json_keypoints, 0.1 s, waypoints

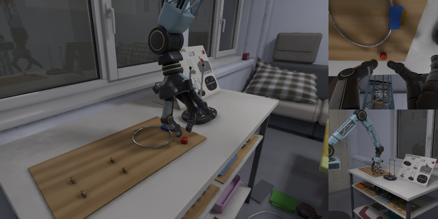R 585 104 59, -30 -6 -95, 18 -98 0, 24, tips 0 -27 174, 30 123 158, 0 21 176, -30 119 162. Camera 152 457 352, 78 -50 -38, -54 -84 0
{"arm": {"points": [621.0, 111.4, 172.9, 580.6, 126.1, 58.7, 588.6, 82.6, 58.8], "thumb": [0.0, -26.9, 174.3], "index": [30.3, 122.7, 158.2], "middle": [0.0, 20.6, 175.7], "ring": [-30.3, 118.9, 162.0]}}

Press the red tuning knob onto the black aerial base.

{"arm": {"points": [620.3, 109.5, 148.9, 579.2, 130.1, 34.7, 588.6, 76.5, 34.6], "thumb": [0.0, -30.2, 175.9], "index": [30.3, 124.9, 156.8], "middle": [0.0, 27.6, 177.9], "ring": [-30.3, 124.4, 157.4]}}
